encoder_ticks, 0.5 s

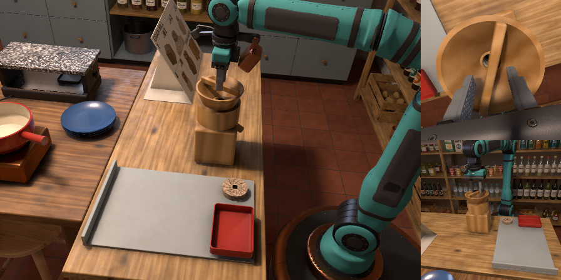R joints 3 -9 101 0 87 167, 568 -24 272, 0 0 -100, 17 -99 0, 42. Camera 289 908 860, 23 -73 -64, -94 -35 5
2080,1950,3197,2049,3043,3954,42

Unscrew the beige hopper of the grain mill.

2080,1950,3206,2048,3035,3977,2
